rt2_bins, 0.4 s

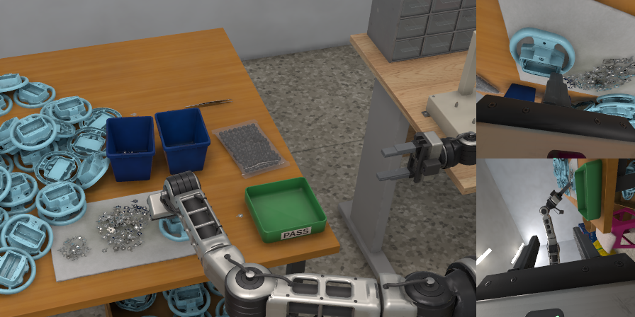R 488 72 135, 0 100 0, 1 0 -100, 60. L 554 546 44, 53 1 -85, -2 100 0, 0. Camera -650 806 1304, 71 -24 -66, -30 -95 3

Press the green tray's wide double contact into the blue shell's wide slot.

0 128 128 128 128 128 128 115 127 128 118 128 128 128 255
